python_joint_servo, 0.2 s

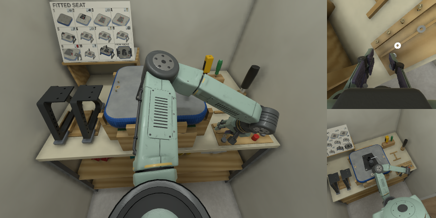R joints -3 108 105 120 106 85 100, 591 -327 778, 48 6 -88, -53 -78 -34, 40. Torso joints 599. Base. Head -4 47. Camera 236 -6 1328, 68 -5 -73, -7 -100 0
arm.servo_j([-0.051, 1.879, 1.826, 2.089, 1.847, 1.478, 1.737])
arm.gripper.move(0.040)
torso.move(0.599)
base.move(0.000, 0.000, 0.000)
head.move(-0.069, 0.820)

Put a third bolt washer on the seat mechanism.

arm.servo_j([-0.065, 1.882, 1.849, 2.110, 1.920, 1.419, 1.821])
